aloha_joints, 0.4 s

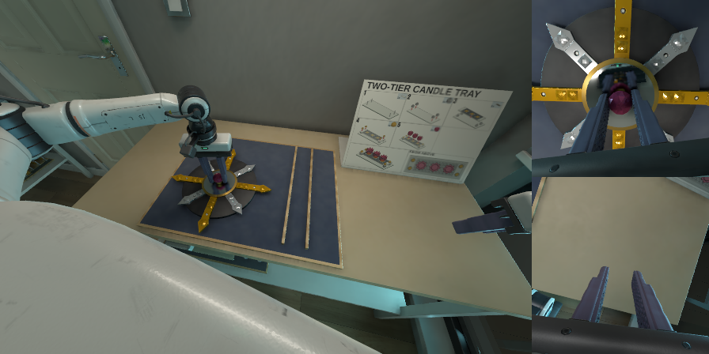R joints 87 68 -75 126 -101 92 34, 437 -291 177, 32 -4 -95, 36 -92 16, 35. L joints 74 66 -81 110 -98 87 -112, 420 323 51, 0 0 -100, -41 91 0, 33. Torso joints 305. Base. Head 23 50. Camera 140 30 509, 58 25 -77, 39 -92 0
[1.285, 1.145, -1.415, 1.912, -1.714, 1.512, -1.962, 0.26, 1.510, 1.186, -1.307, 2.200, -1.761, 1.613, 0.590, 0.27, 0.305, 0.000, 0.000, 0.000, 0.404, 0.881]

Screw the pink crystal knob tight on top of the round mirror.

[1.286, 1.143, -1.416, 1.909, -1.716, 1.513, -2.800, 0.16, 1.510, 1.186, -1.307, 2.200, -1.761, 1.613, 0.590, 0.27, 0.305, 0.000, 0.000, 0.000, 0.404, 0.881]
